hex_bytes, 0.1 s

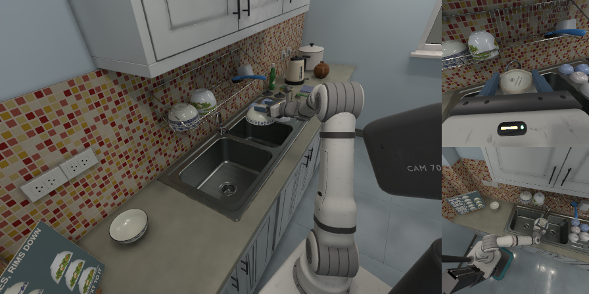R 160 502 994, -66 18 73, 74 3 67, 70. Base. Camera 1630, -5 59 80, 100 8 0

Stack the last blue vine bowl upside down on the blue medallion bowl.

8DC6EF86B8467F87F3764800800800
